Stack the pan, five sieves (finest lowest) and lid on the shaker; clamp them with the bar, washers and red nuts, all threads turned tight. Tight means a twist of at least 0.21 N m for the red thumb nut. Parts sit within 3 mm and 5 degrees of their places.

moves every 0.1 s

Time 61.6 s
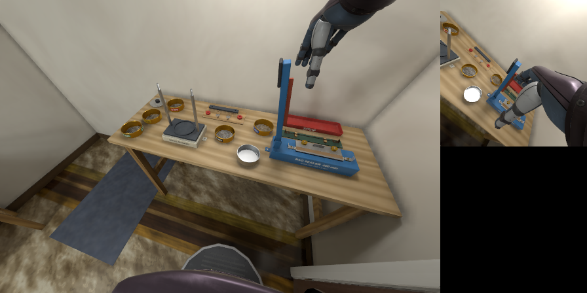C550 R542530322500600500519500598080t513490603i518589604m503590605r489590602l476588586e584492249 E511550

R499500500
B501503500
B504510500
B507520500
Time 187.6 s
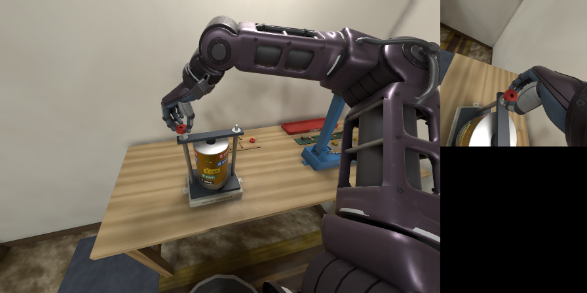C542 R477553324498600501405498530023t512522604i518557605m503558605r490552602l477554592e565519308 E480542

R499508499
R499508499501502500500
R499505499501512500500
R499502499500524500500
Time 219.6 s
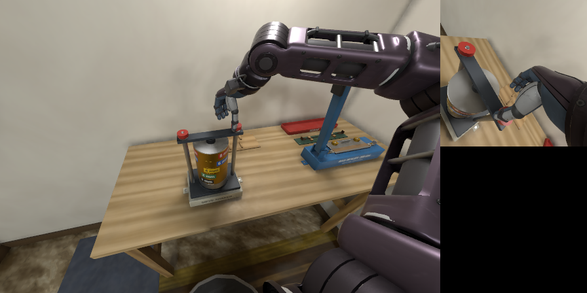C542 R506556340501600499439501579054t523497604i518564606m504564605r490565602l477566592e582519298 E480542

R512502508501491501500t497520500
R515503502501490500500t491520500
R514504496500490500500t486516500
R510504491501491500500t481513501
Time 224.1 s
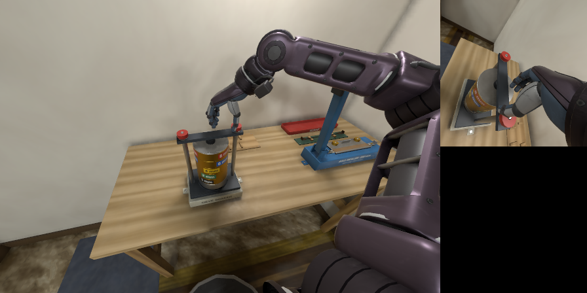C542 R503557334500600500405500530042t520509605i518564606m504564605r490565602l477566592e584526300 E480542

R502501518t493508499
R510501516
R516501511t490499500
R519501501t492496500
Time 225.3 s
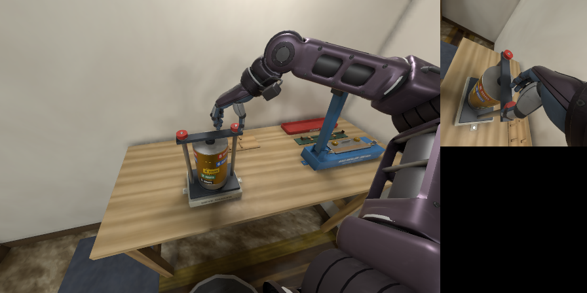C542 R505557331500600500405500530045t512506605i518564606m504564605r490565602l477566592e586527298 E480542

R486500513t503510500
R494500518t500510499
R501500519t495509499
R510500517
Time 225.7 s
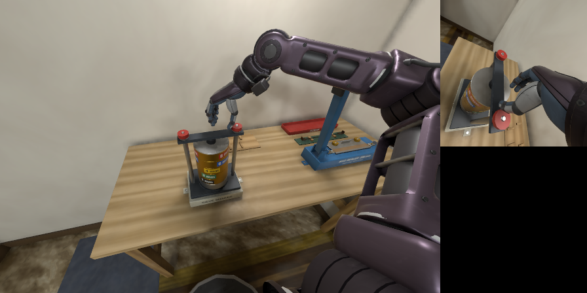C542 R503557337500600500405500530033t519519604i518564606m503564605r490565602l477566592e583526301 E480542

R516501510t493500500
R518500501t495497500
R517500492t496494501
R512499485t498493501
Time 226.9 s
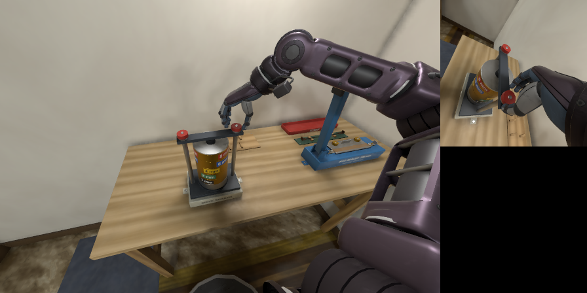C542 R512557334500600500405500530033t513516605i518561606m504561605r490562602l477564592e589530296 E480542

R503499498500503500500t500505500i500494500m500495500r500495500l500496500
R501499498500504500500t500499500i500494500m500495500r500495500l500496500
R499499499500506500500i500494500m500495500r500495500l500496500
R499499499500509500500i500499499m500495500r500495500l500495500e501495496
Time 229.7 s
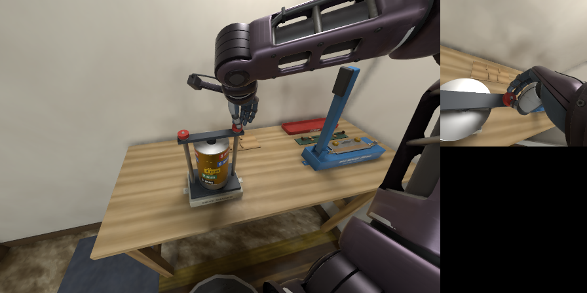C542 R512556334499600502537499593011t501529601i520550604m503556605r490549602l476551592e569499289 E480542

R503503497498518499500e477484493
R503503497498513499500
R503503497498509500500e489493498
R503503496498508500500
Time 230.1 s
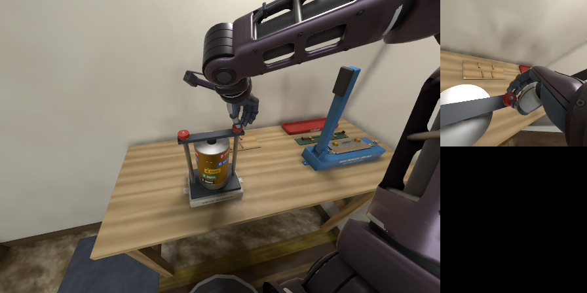C542 R512556334499600502552499586010t499529601i520549604m503556605r490549602l476551592e562494287 E480542

R503503496498508500500
R503503496498507499500e491496498
R501499498500498500500e501500500
hold
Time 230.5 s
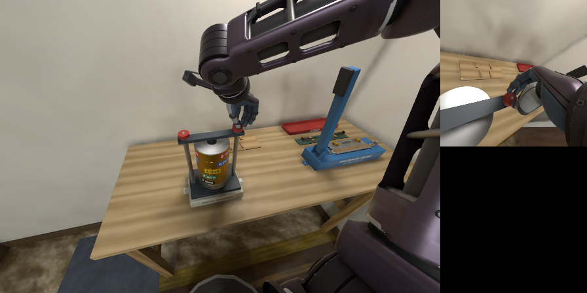C542 R512556334500600503554498584010t499529601i520549604m503555605r490549602l476551592e559493286 E480542

hold
hold
hold
R500499499500500500500
hold
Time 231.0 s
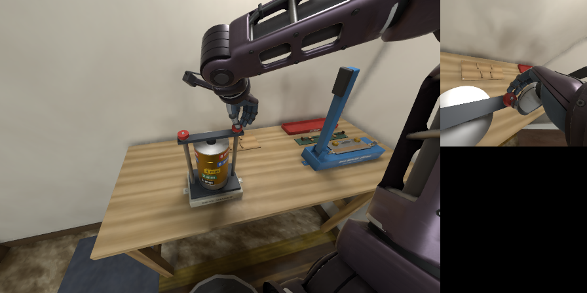C542 R512556334499600503553498585010t499529601i520549604m503555604r490549602l476551592e560493287 E480542

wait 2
Rt517533482i497482491r500501500
R500499498t515524491i498490496m501495498r499506501l500505501
R501499498499501500500t512499502i498510501m500508501r499516501l499513502
Rt511478504i499522502m500513501r500519500l499521500
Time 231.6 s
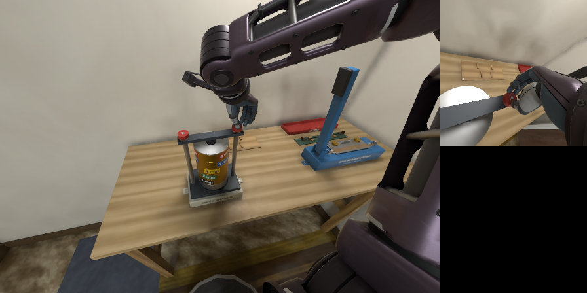C542 R512556334499600503553498584012t501529601i520550604m503557605r489556603l476557594e560493287 E480542

Rt511474503i499525501m500515501l499517498
Rt509474501i499518500m500512500r501511499l501511498
Rt504489499i499506499l502505499
Rt501499500
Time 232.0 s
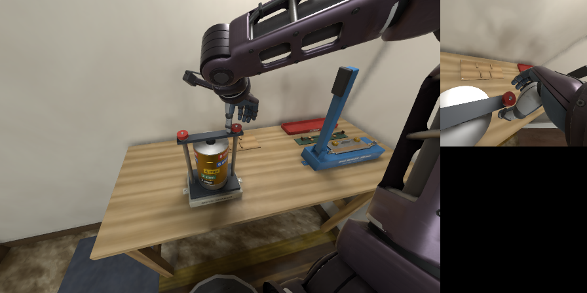C542 R512556334499600502554498584059t514502604i518575605m503573605r490573602l476576592e560493287 E480542

Ri500499500
R499499499
Rt499501500
R499498499
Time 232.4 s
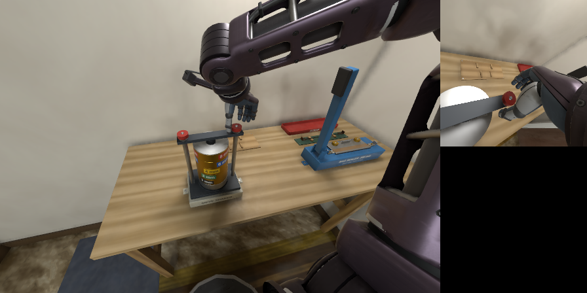C542 R512556334499600502554499584057t513504605i518574605m503574605r490574602l477574592e560493287 E480542

R499497499
R499491499e500496494
R499483500e498493489
R499471504e496489485
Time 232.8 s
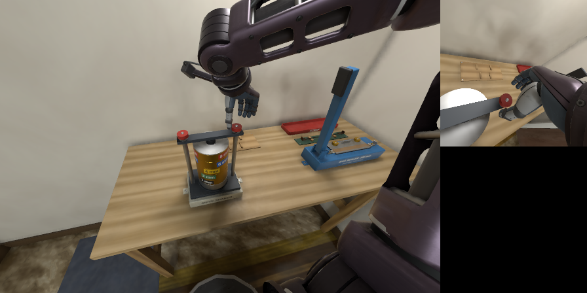C542 R512551334499600502554499584056t512505605i518574605m503574605r490574602l477574592e559492284 E480542

R500463509e493488484
R500463517e489490488
R499469522e487494495
R499477520e488497499
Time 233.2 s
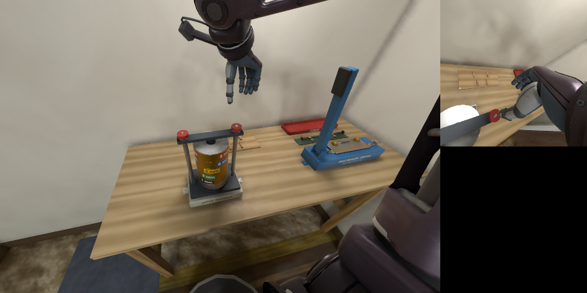C542 R512537342499600502554499584056t512505605i518574605m503574605r490574602l477574592e555488280 E480542

R499485514e492498501
R499492506e496499500
hold
hold
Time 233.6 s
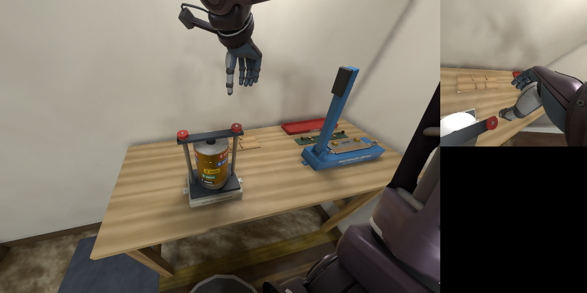C542 R512534344499600502554499584056t512505605i518574605m503574605r490574602l477574592e553487280 E480542

hold
hold
hold
hold
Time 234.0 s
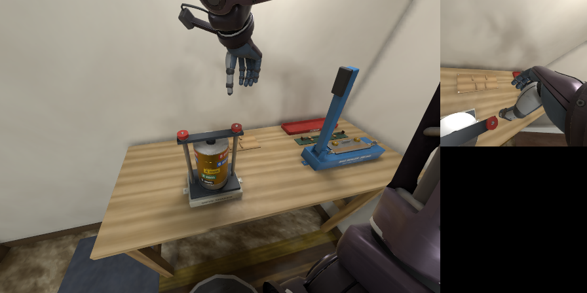C542 R512534344499600502554499584056t512505605i518574605m503574605r490574602l477574592e553487280 E480542

hold
hold
hold
hold
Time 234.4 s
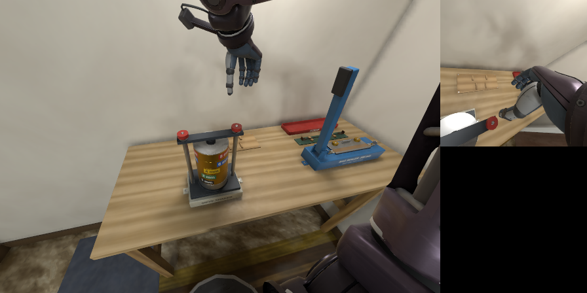C542 R512534344499600502554499584056t512505605i518574605m503574605r490574602l477574592e553487280 E480542

done
